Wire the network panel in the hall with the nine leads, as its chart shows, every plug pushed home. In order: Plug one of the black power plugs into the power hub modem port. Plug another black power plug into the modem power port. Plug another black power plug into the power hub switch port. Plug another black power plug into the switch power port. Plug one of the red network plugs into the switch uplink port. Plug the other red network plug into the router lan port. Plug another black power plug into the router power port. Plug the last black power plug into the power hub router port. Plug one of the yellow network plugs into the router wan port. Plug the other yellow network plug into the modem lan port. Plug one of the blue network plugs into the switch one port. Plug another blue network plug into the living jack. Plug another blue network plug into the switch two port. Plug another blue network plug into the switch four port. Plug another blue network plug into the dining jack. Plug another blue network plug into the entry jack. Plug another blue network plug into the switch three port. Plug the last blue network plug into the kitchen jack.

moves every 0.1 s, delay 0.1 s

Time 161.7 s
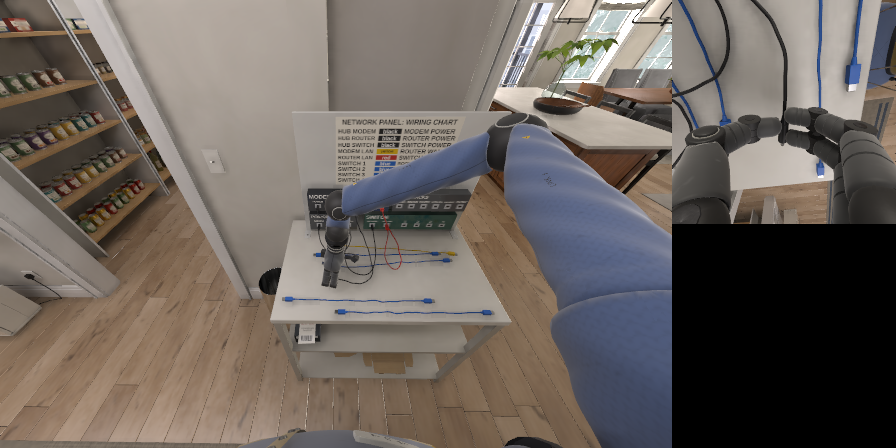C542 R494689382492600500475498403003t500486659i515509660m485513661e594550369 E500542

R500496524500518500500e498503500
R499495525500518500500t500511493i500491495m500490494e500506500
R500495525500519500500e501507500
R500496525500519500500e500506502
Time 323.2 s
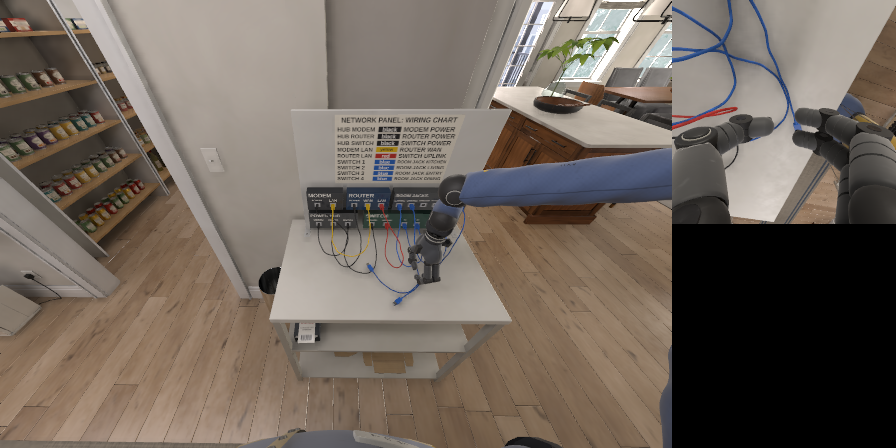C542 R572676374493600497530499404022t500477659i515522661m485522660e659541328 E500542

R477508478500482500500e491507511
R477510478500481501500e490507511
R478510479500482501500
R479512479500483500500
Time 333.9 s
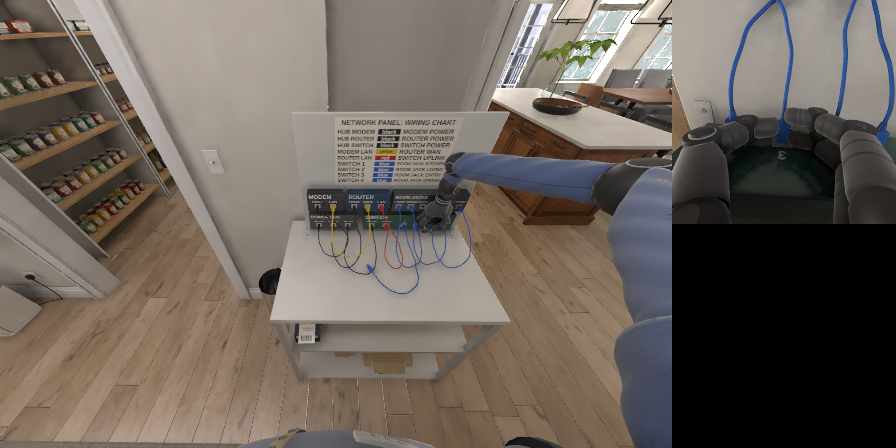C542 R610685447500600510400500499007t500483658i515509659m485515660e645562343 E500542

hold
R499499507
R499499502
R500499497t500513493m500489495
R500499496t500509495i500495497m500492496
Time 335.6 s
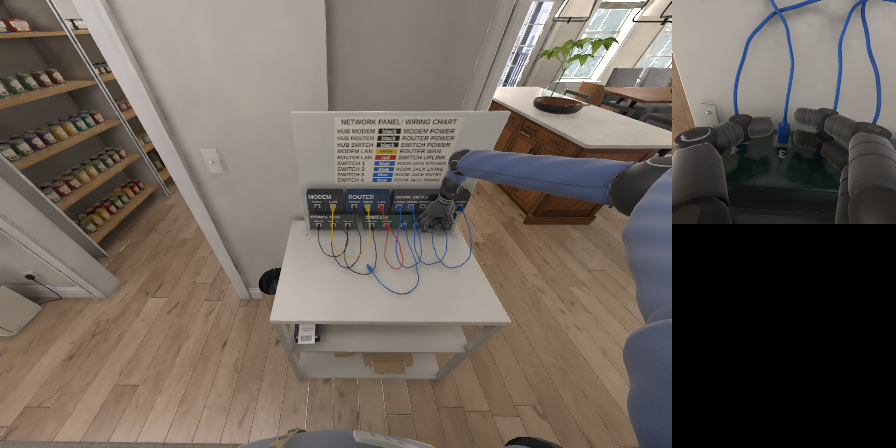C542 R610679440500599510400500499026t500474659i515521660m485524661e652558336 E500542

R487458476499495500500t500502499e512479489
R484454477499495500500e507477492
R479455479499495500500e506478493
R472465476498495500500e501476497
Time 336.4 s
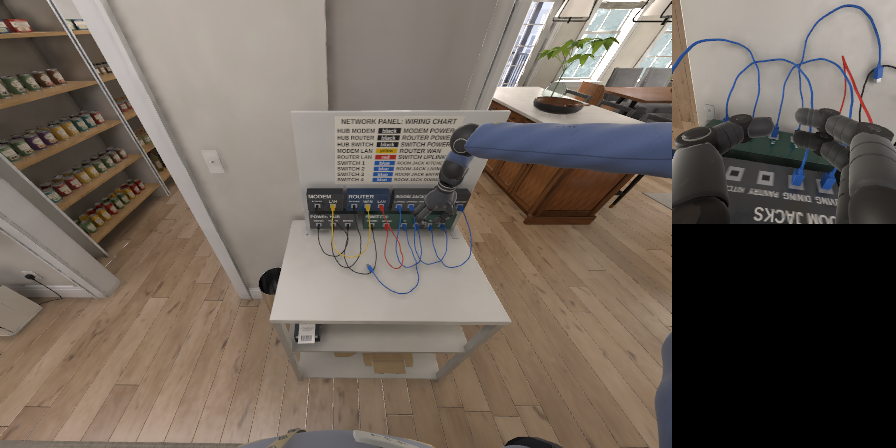C542 R589653419499600510401501485023t500476658i515522660m485522660e655536331 E500542

R456506471498495501500e491504510
R455509471498495501500e489505512
R455511471499494500500
R455513472500494500500
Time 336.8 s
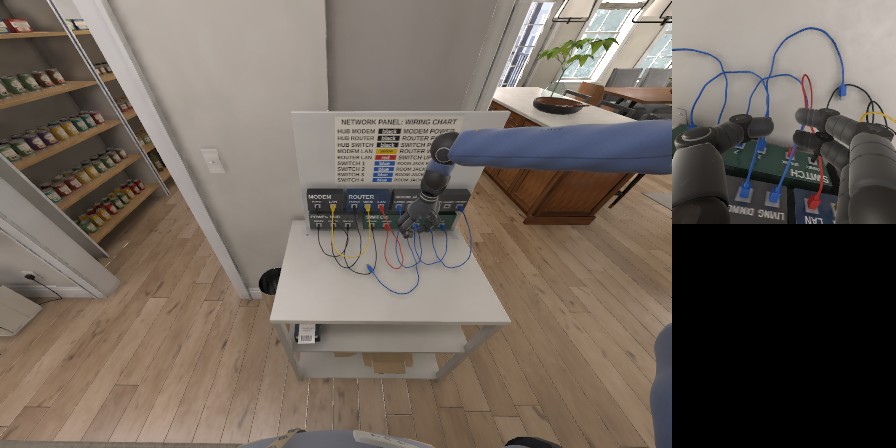C542 R570657406498600508403500477023t500476658i515522660m485522660e650538336 E500542

R455515473499495501500
R457520476499495501500
R460526480500495501500e478515519
R465534487500495500500
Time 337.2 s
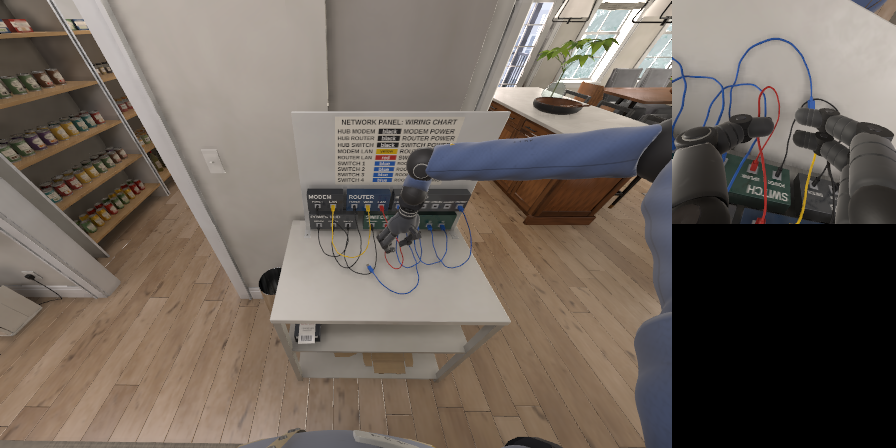C542 R552665396498600508405500470023t500476658i515522660m485522660e642543345 E500542

R472539495499495500500
R477541504499495501500
R482537512500496501500
R486526515501497500500
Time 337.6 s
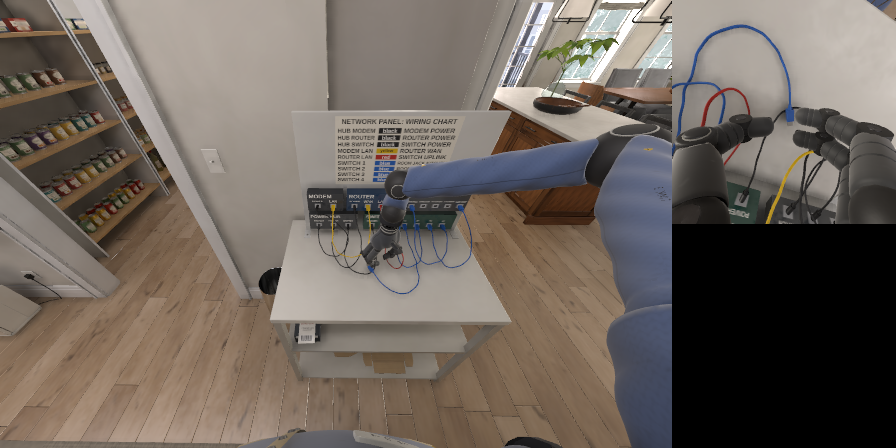C542 R540682395497600506407500463023t500476658i515522660m485522660e632553352 E500542

R490515514501498500500e490518506
R494506508
hold
hold
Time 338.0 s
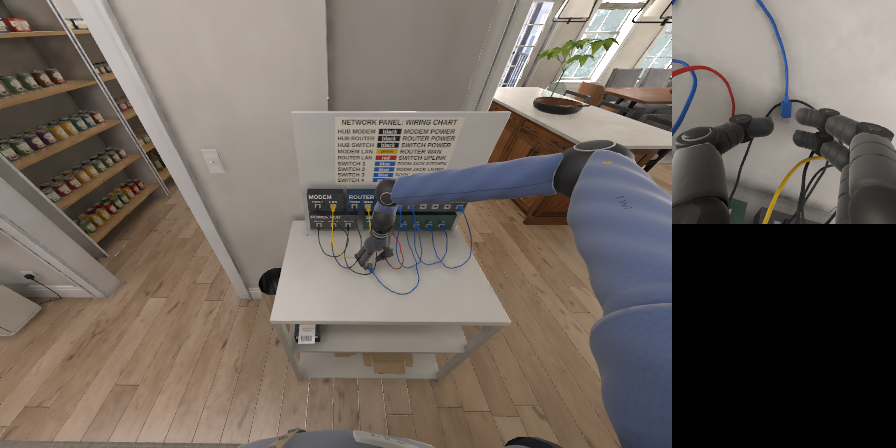C542 R537689400497600506408500460023t500476658i515522660m485522660e629559354 E500542

hold
R499509497500496500500
R500519495501493500500
R500523495501493500500
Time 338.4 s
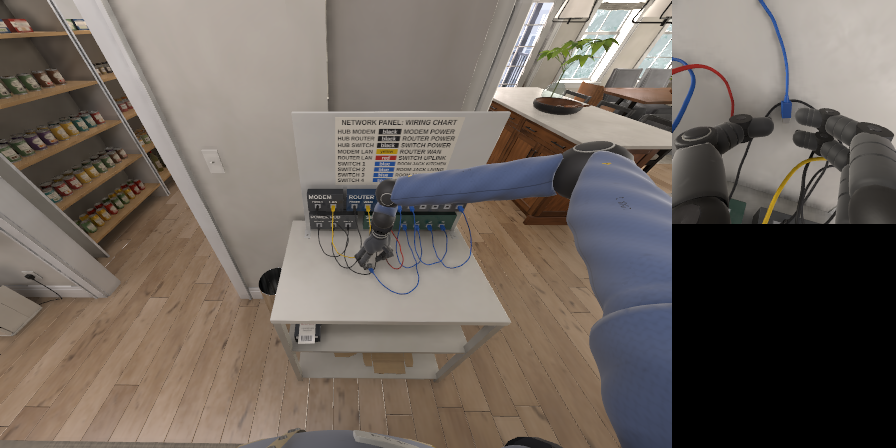C542 R537692400497600506410500457023t500476658i515522660m485522660e629561354 E500542

R500522495500495500500
R499518496500497500500
R499512498
R499506499
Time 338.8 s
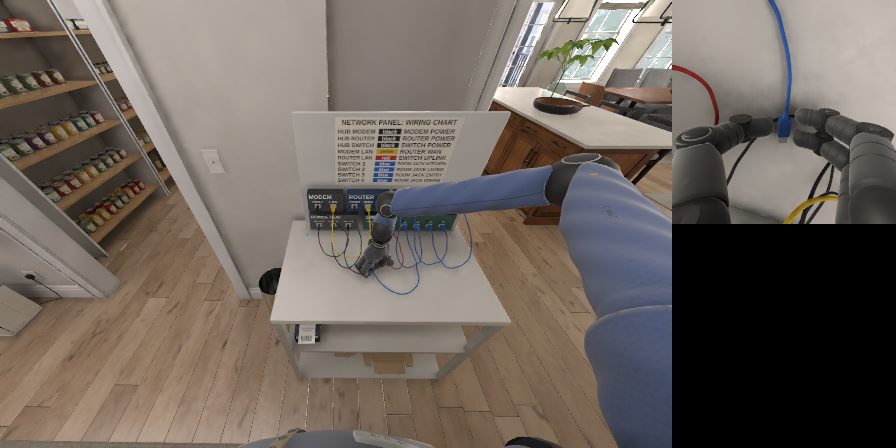C542 R537701399496600506413500451023t500476658i515522660m485522660e628566354 E500542

R499504499
hold
hold
R499499499t500503500i500495499m500496500
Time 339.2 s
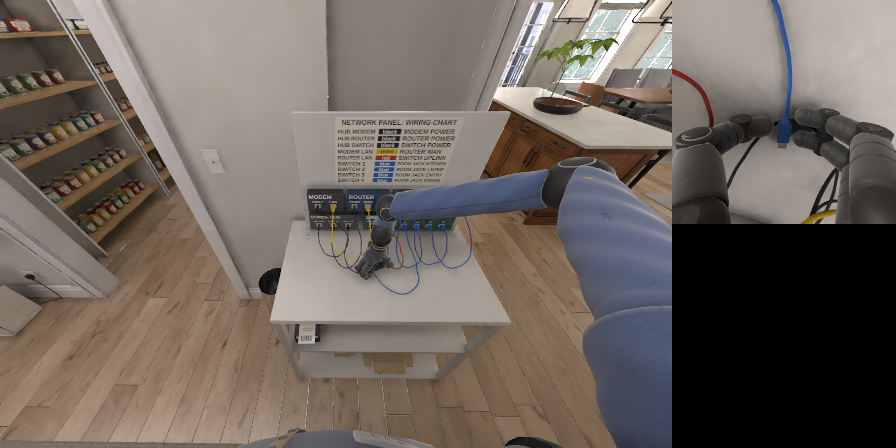C542 R537703399496600507413500451023t500476658i515522660m485522660e628567354 E500542

Rt500504500m500495500
Rt500504500i500495500m500495500
Rt500504500i500495500m500495500
Rt500503500i500495500m500495500
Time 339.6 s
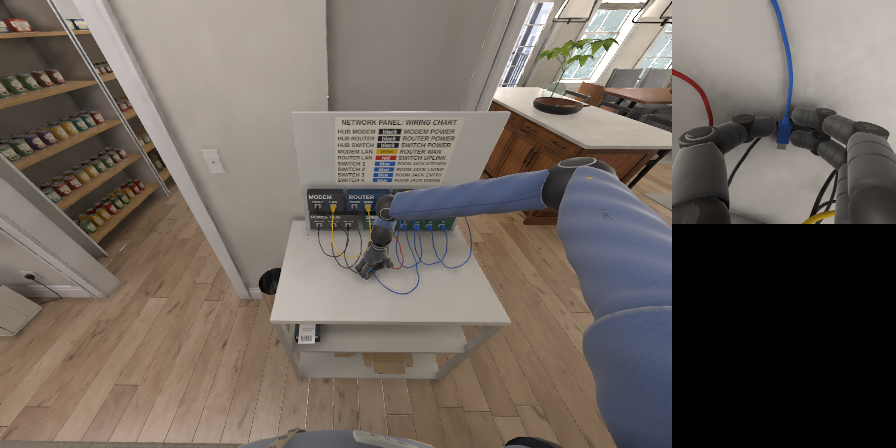C542 R537703399496600507413500451014t500480658i515517660m485517660e628567354 E500542

Rt500503500i500495500m500495500
Rt500499500i500495500m500501500
Ri500495500
Rt500501499i500499499m500498499
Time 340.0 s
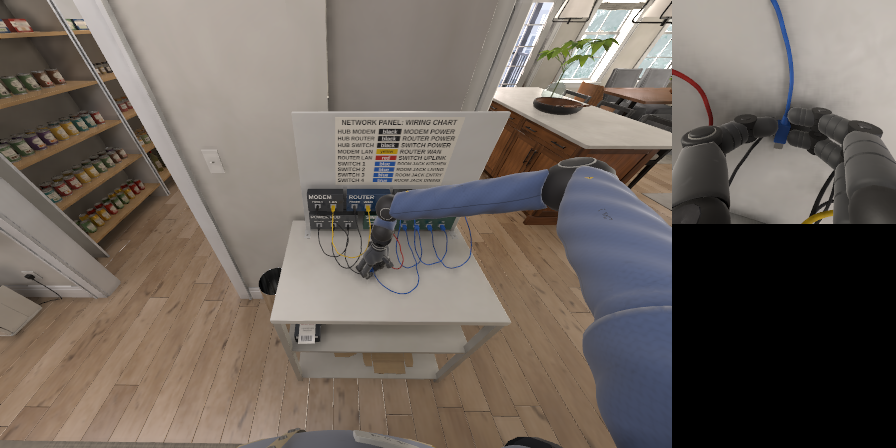C542 R537703399496600507413500451011t500481659i515513661m485516661e628567354 E500542

Rt500504498i500498498m500495498
Rt500507497i500497497m500493497
Rt500507497
Ri500496498m500494498
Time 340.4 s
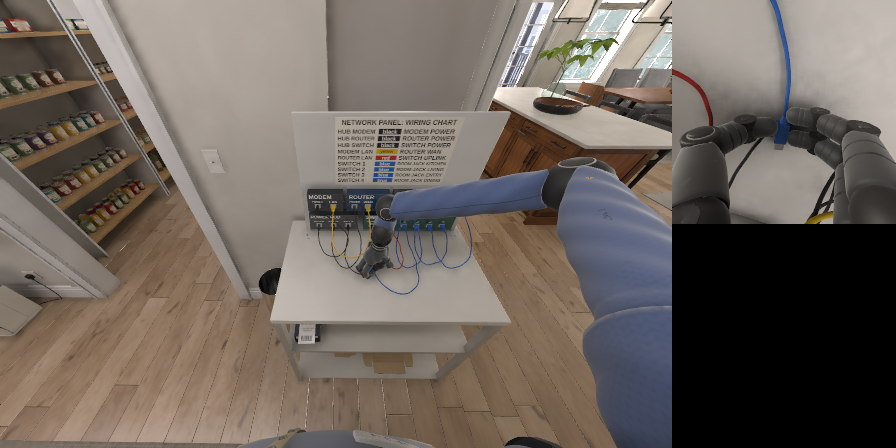C542 R537703399496600507413500451009t500482658i515512660m485514660e628567354 E500542

hold
Rt500506497
hold
hold
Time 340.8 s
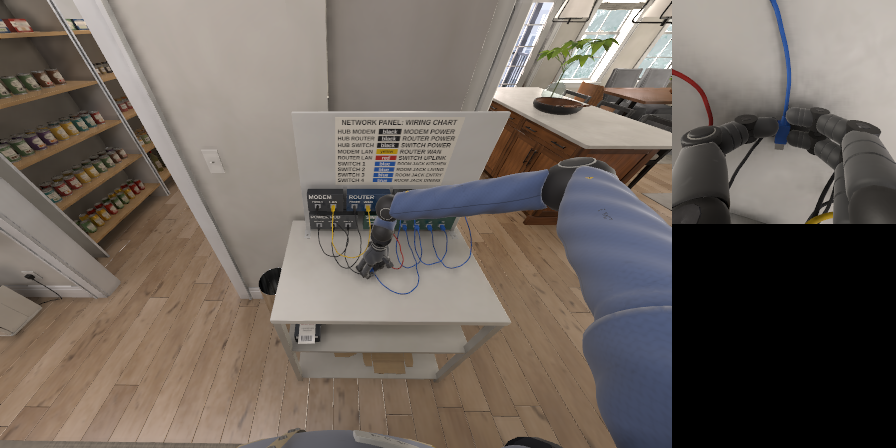C542 R537703399496600507413500451008t500482659i515512660m485514660e628567354 E500542

R499494499t500510495i500493497m500491496
R499489498t500513493i500490495m500488494
R501482494
R504477488t500514492i500490495m500488494
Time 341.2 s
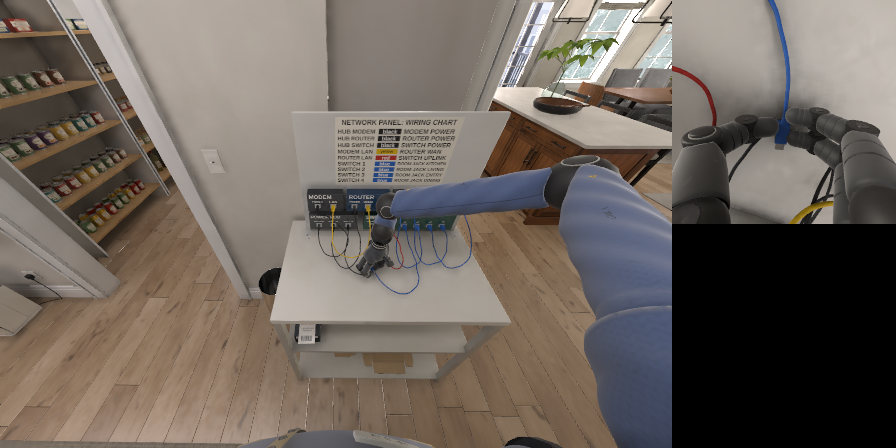C542 R537701398496600507413500451007t500482659i515511660m485514660e628566354 E500542

R509471479
R511468473
R511471473
R509478478
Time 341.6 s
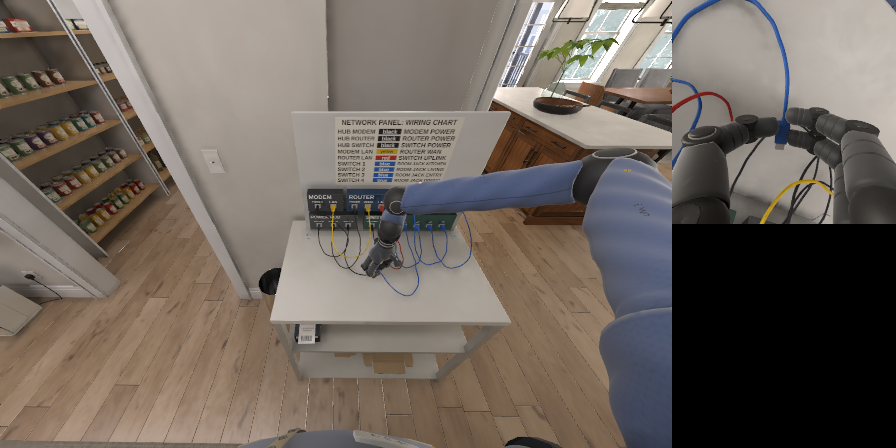C542 R542687388496600507413500451007t500483659i515511660m485514660e638559348 E500542

R505488487
hold
hold
hold
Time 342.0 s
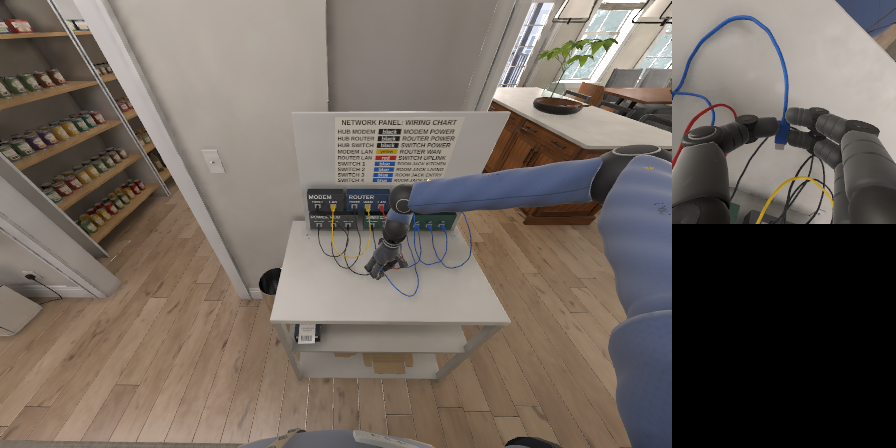C542 R543685385496600507413500451007t500483659i515511660m485514660e640557347 E500542

R499498498
R499497498
R499494499
R500491498
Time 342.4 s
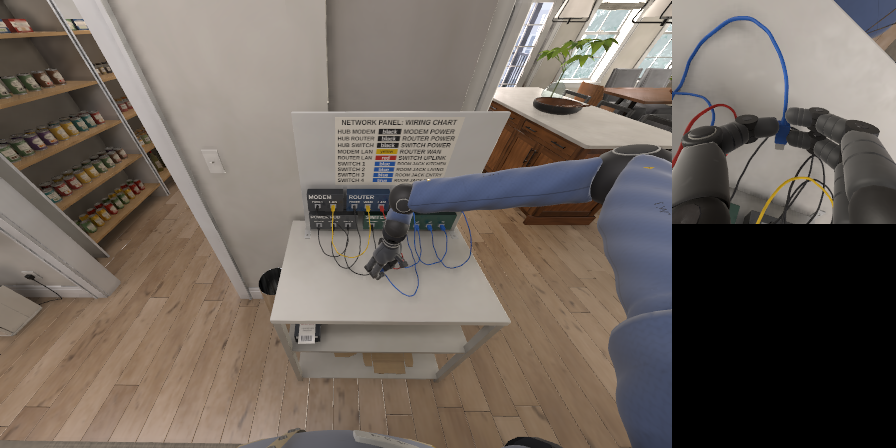C542 R543684385496600507413500451007t500483659i515511660m485514660e640557347 E500542

R505487492
R512483486500501500500
R521478482500503500500
R527475484500505500500
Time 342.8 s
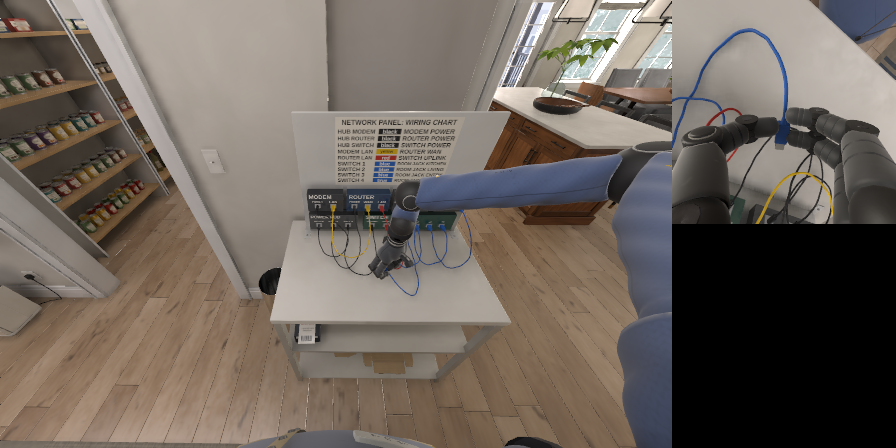C542 R549677380496600507412500453007t500483659i515511660m485514660e647553341 E500542

R532475497500506501500
R535478512500506501500
R537482523499506500500
R535485528499506500500
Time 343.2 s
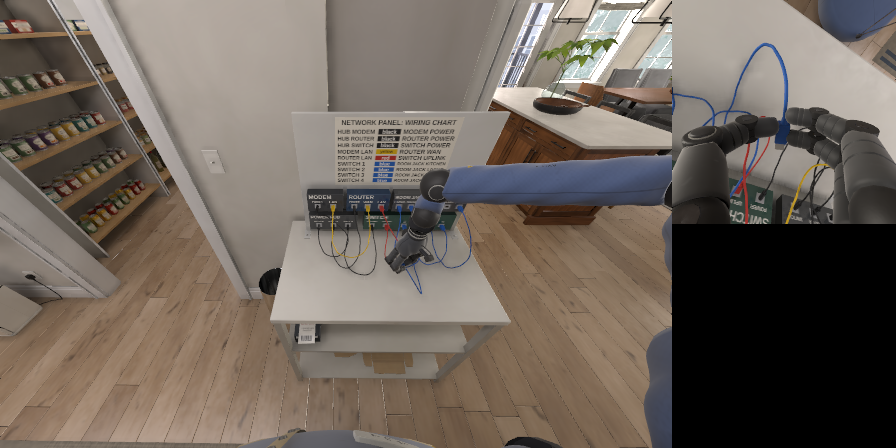C542 R564668384495600508408499461007t500483659i515511660m485514660e658549331 E500542

R534485530500506500500
R534485529500506500500e509493488
R535484530501506499500e507492490
R535484529501506499500e508495490
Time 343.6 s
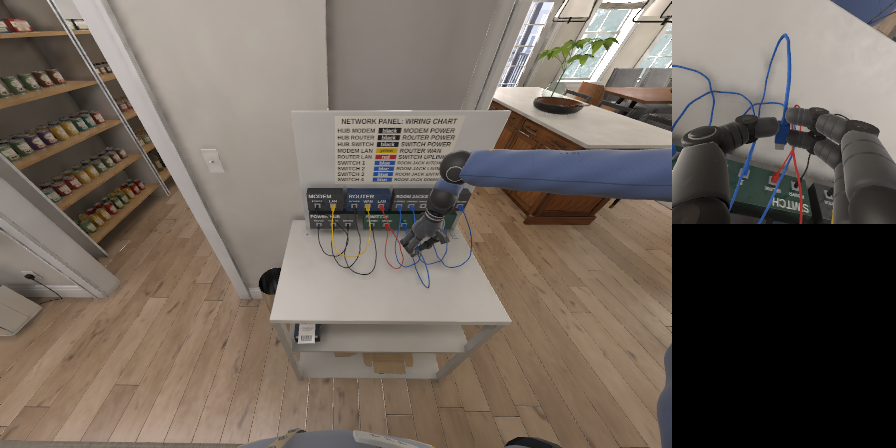C542 R579660397496600508405498469007t500483659i515511660m485514660e662544324 E500542

R535484529501506500500e505496493
R535486530500507500500e504496495
R534486529500507500500e502496497
R534485530501506500500
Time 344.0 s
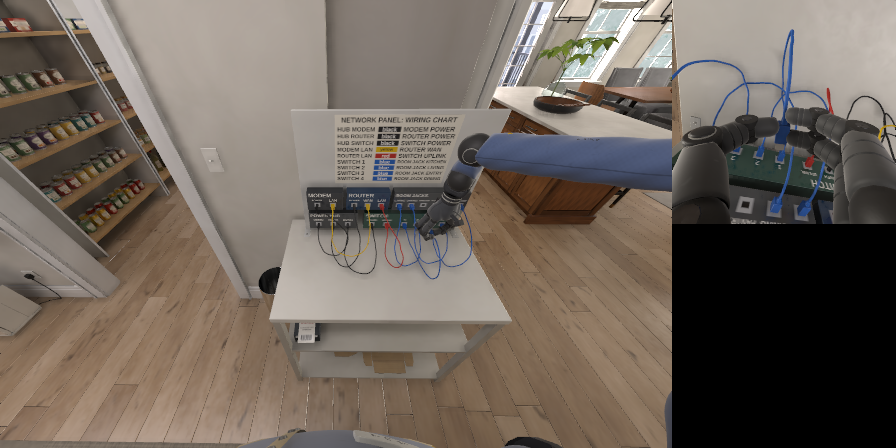C542 R595654410495600508402497479007t500483659i515511660m485514660e664542322 E500542

R532488533501506499500
R528492535501506499500
R519499536501506499500
R511505535501505500500
